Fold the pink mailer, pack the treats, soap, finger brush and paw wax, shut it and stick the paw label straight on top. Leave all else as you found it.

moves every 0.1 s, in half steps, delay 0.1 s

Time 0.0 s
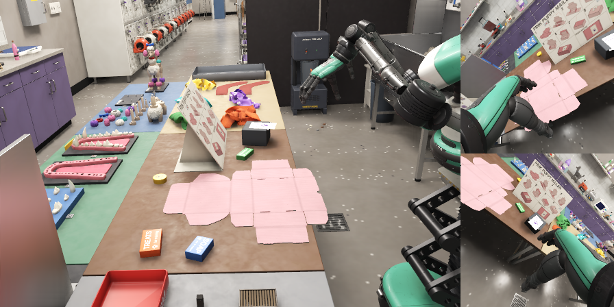C524 R607600663500600500400500499096t515488623i521606624m504606625r487607622l472604602e687613676 L569594571500600500600500502096t515512623i521394624m504394625r487393622l472396602e616579496

hold
R503494500 L503492500
R503480500e492494501 L504478501e511472498
R504464498499500502500e490480503 L506460499500500503500e520450497
R504446498e493462502 L507444500e527432498
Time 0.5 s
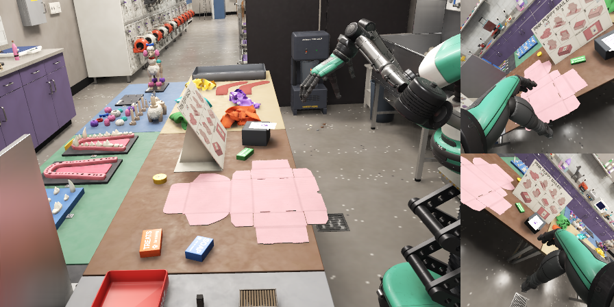C524 R607597663500600500400500499096t515488623i521606624m504606625r487607622l472604602e686613676 L569591571500600500600500502096t515512623i521394624m504394625r487393622l472396602e616578496

R506444499e494454501 L507442498e526436502
R501442498e494450501 L500442500e525438507
R498456499500500500500e502456501 L498456499e519448505
R497462500e506458499 L497464500e516454502
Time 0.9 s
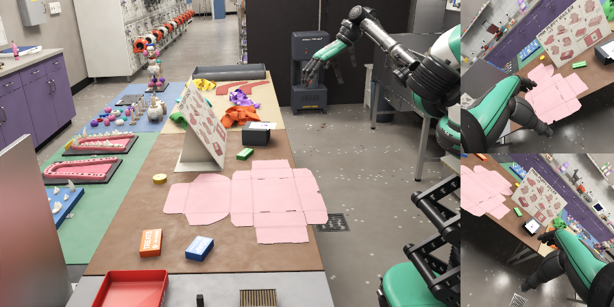C524 R608587663499600500400499499096t515488623i521606624m504606625r487607622l472604602e685604676 L570580571498600500600502502096t515512623i521394624m504394625r487393622l472396602e622564496

R498458499e506454499 L500458500e518450503
R498456499e504454501 L500458500e516452505
R498462499500498500500e506456499 L500462500e515456504
R498462499e506456499 L497464500e514456505
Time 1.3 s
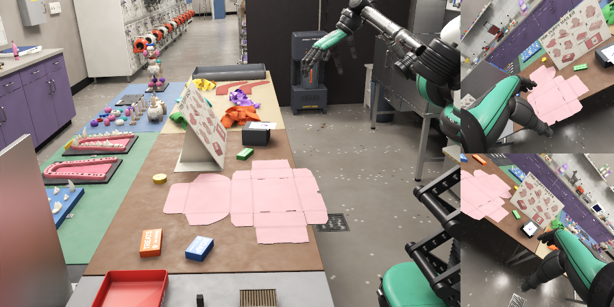C524 R608577663499600500400499499096t515488623i521606624m504606625r487607622l472604602e686595676 L570571571499600500600501502096t515512623i521394624m504394625r487393622l472396602e625554497

R497464498e503456500 L496464499e515456504
R497466498e500462500 L496468499e512460504
R496480499e501472498 L497480498500500497500e509466502
R496492499500500500500e498488499 L497494498e504478498
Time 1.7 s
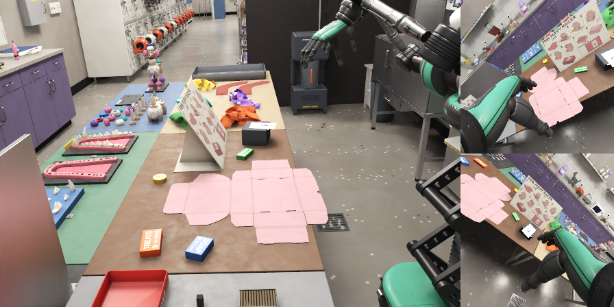C524 R607570663499600500400499498096t515488623i521606624m504606625r487607622l472604602e686586676 L569564571499600500600501502096t515512623i521394624m504394625r487393622l472396602e628546498

hold
hold
hold
R500496500500500500500
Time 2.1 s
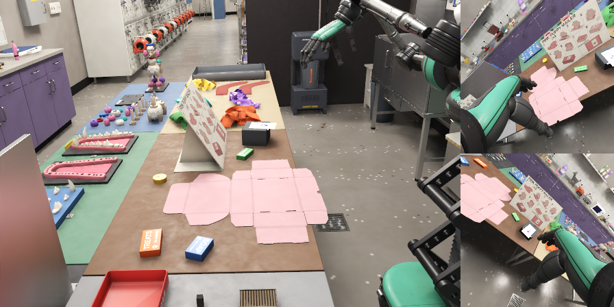C524 R607571663500600500400500499096t515488623i521606624m504606625r487607622l472604602e686585676 L569565571500600500600500502096t515512623i521394624m504394625r487393622l472396602e628543498

hold
B503501500
B509502499
B517504497
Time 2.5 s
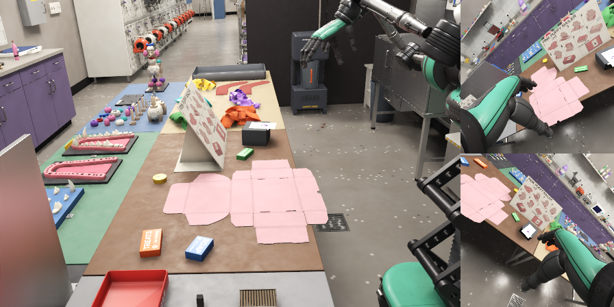C524 R607570663499600500400499499096t515488623i521606624m504606625r487607622l472604602e686585676 L569564571500600500600500502096t515512623i521394624m504394625r487393622l472396602e628543498

B525505496
B532507496
B536508495
B539509494
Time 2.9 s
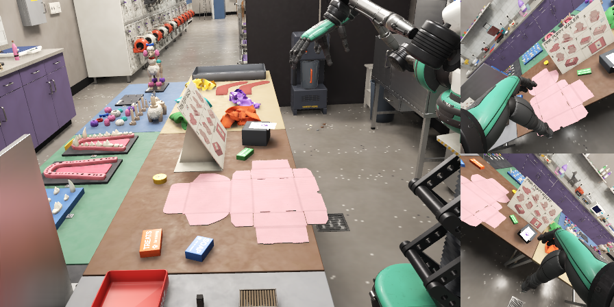C524 R599570662499600500400499499096t515488623i521606624m504606625r487607622l472604602e678585674 L560564570500600500600500501096t515512623i521394624m504394625r487393622l472396602e619543496

B539508494
B538508495
B534507495
B529506496
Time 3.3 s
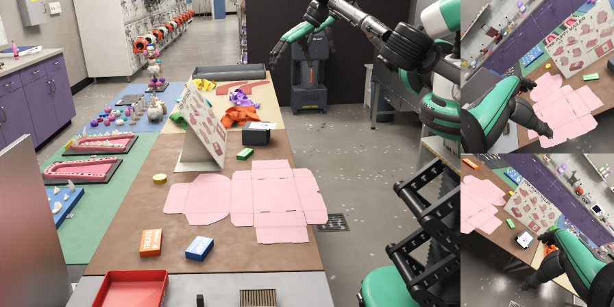C524 R583570659500600500400500501096t515488623i521606624m504606625r487607622l472604602e665585671 L543564568500600500600500499096t515512623i521394624m504394625r487393622l472396602e603543494

B522505497
B514503498
hold
hold
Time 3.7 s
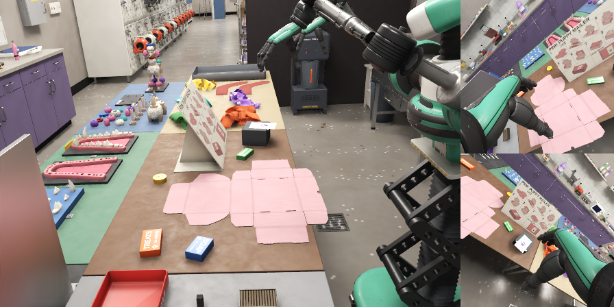C524 R575570658500600500400500502096t515488623i521606624m504606625r487607622l472604602e656585669 L534564567500600500600500498096t515512623i521394624m504394625r487393622l472396602e592543493

hold
hold
hold
hold
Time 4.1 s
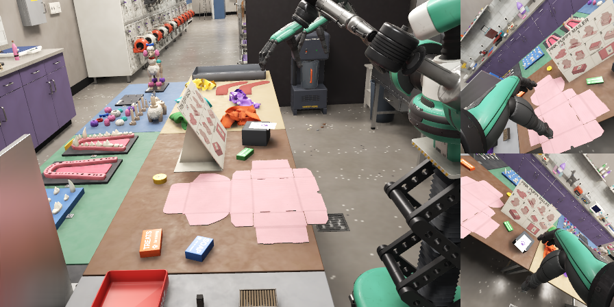C524 R577570659499600500400499502096t515488623i521606624m504606625r487607622l472604602e656585669 L536564568500600500600500498096t515512623i521394624m504394625r487393622l472396602e592543493

hold
L502498501
hold
hold
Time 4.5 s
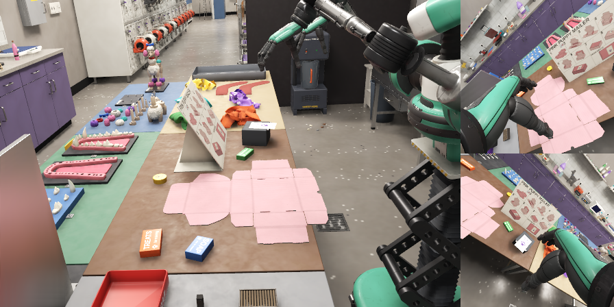C524 R576570658500600500400500502096t515488623i521606624m504606625r487607622l472604602e656585669 L535564568500600500600500498096t515512623i521394624m504394625r487393622l472396602e592543493

hold
L500500500
L502504507504500498500
L506508515511502496500
L509514527519504492500e495508494
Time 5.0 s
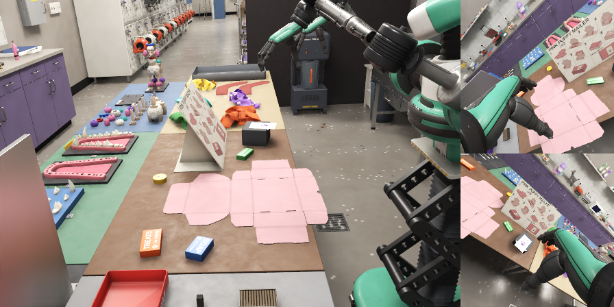C524 R576570658500600500400500502096t515488623i521606624m504606625r487607622l472604602e656585669 L535564568500600500600500498096t515512623i521394624m504394625r487393622l472396602e592543493

L515518536527504488500e493510490
L521522549536504482500e490516487
L529522557544504475500e488522483
L536520565550502470500e488524483
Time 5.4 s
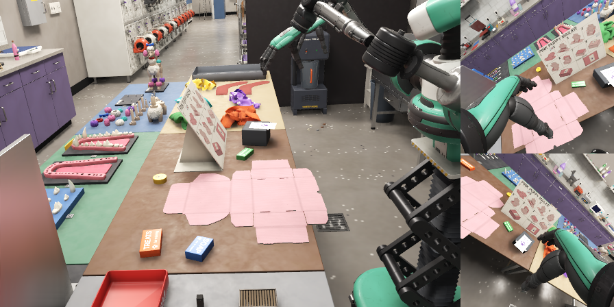C524 R576570658499600500400499502096t515488623i521606624m504606625r487607622l472604602e656585669 L538567575507599515600494496096t515512623i521394624m504394625r487393622l472396602e591545491

L544512571558498464500e487530478
L552500574565496457500e484536475
L557488574571492446500e485540471
L558470566574490436500e486542469
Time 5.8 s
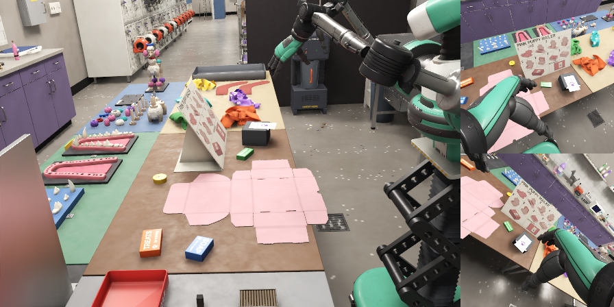C524 R576570658500600500400500502096t515488623i521606624m504606625r487607622l472604602e656585669 L546570590527583548596475489096t515512623i521394624m504394625r487393622l472396602e588551488

L553454556577486425500e485544471
L543434543579482416500e487546468
L529426527580478405500e489556462
L507418508580476395500e491558463
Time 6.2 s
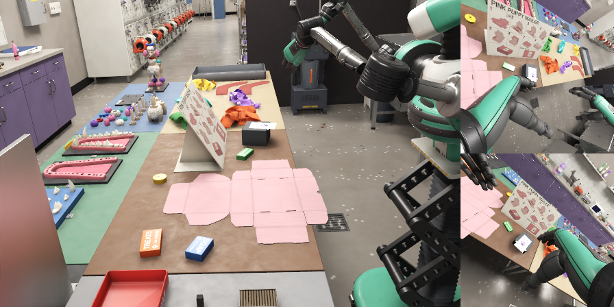C524 R576570658499600500400499502096t515488623i521606624m504606625r487607622l472604602e656585669 L559559605549522584574439472096t515512623i521394624m504394625r487393622l472396602e585559482

L481418485578474384500e493560462
L455430463576474374500e496564462
L430448444575474368500e500566460
L408478425571472363500
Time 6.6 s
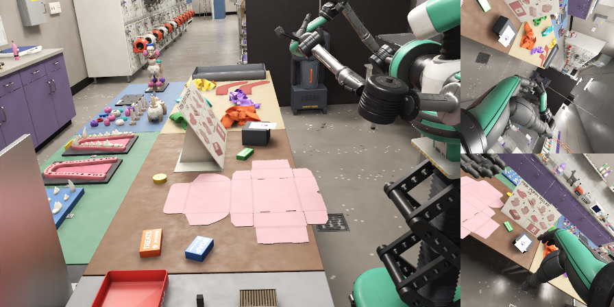C524 R576570658500600500400500502096t515488623i521606624m504606625r487607622l472604602e656585669 L555541603519445581524422442096t515512623i521394624m504394625r487393622l472396602e584571474

L395516413569472359500
L391554405569470356500
L396594399566468357500
L413630393565466358500e519566462
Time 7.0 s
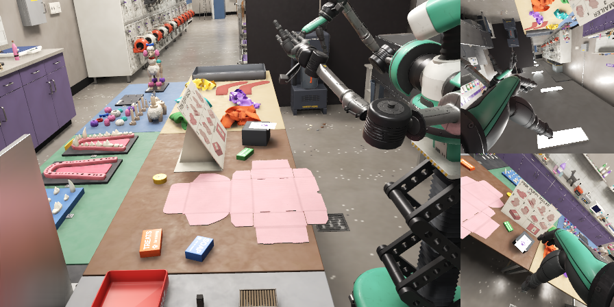C524 R576570658500600500400500502096t515488623i521606624m504606625r487607622l472604602e656585669 L533542586440433544478461411096t515512623i521394624m504394625r487393622l472396602e585583467

L434658392562462362500e525566461
L459672389562458366500
L483678384560452372500
L501670380557446382500e543584473
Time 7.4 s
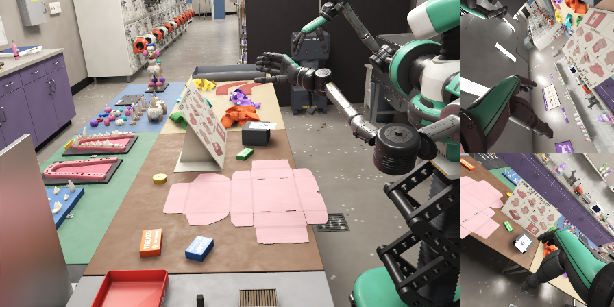C524 R576570658500600500400500502096t515488623i521606624m504606625r487607622l472604602e656585669 L517569566401495511488515402096t515512623i521394624m504394625r487393622l472396602e590597459

L509646379552444402500e547584478
L512620381546444419500e551580483
L511602383540446435500e552572487
L513590387534448443500e553564490
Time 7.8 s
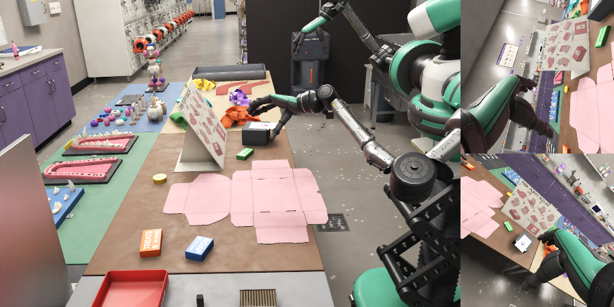C524 R576570658500600500400500502096t515488623i521606624m504606625r487607622l472604602e656585669 L518604541425566492544540420096t515512623i521394624m504394625r487393622l472396602e599613454

L518588391529450449500e554558491
L524584395524452455500e554552491
L529578399520454460500e552544492
L533570407518456463500e549538492
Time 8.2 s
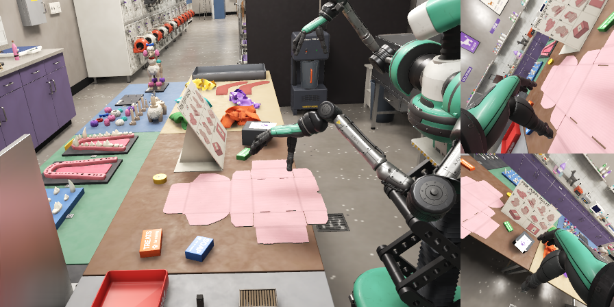C524 R576570658499600500400499502096t515488623i521606624m504606625r487607622l472604602e656585669 L523626516464593491585529455096t515512623i521394624m504394625r487393622l472396602e610625451

L534564415515460466500e545532494
L536556427512466471500e542526494
L534548435509470474500e536520495
L531538446506476479500e531516496
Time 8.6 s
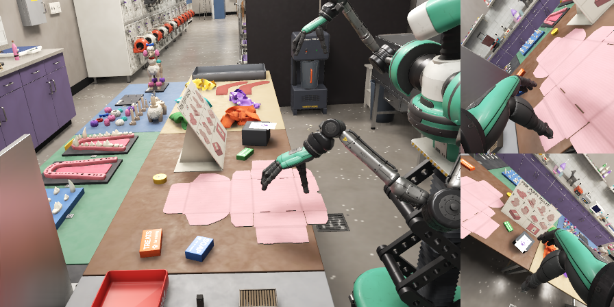C524 R576570658500600500400500502096t515488623i521606624m504606625r487607622l472604602e656585669 L530638501486599495597512480096t515512623i521394624m504394625r487393622l472396602e620632449

L527530458503480482500e522512497
L520524470502486487500e517508498
L512514481502490491500
L506506489
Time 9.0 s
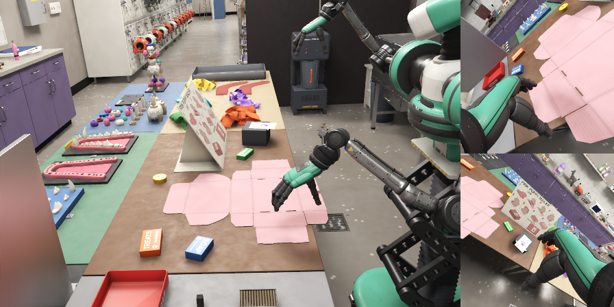C524 R576570658500600500400500502096t515488623i521606624m504606625r487607622l472604602e656585669 L537646491502600500600498497096t515512623i521394624m504394625r487393622l472396602e625635448

hold
L500500500500500500500
hold
L500500500
R500500500
R499504502
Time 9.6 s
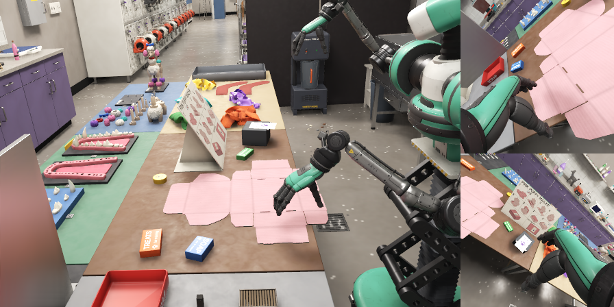C524 R576570658500600500400500502096t515488623i521606624m504606625r487607622l472604602e656585669 L538647489504600500600496500096t515512623i521394624m504394625r487393622l472396602e626635448

R494518508498504499500
R486540515495508496500
R480564520495514494500e496538495
R473586519494516491500e489552492
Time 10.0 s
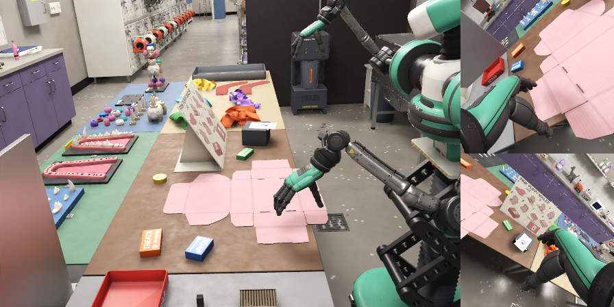C524 R575574660500600499400500505096t515488623i521606624m504606625r487607622l472604602e656587669 L538647489504600500600496500096t515512623i521394624m504394625r487393622l472396602e626635448

R465604513494516491500e487564488
R458622503494516491500e486572482
R451634488494514491500e479580474 L500498500
R447642467497510490500e473584467
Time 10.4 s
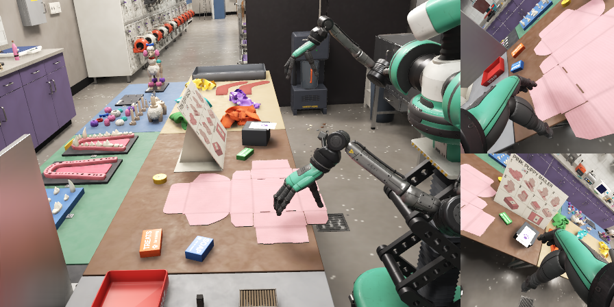C524 R568598663507600493402508517096t515488623i521606624m504606625r487607622l472604602e654599667 L538647489504600500600496500096t515512623i521394624m504394625r487393622l472396602e626635448

R444644442497506490500e466584459
R439636416500500493500e459582451
R437624392502496497500e455578443
R440608371503492500500e452572438
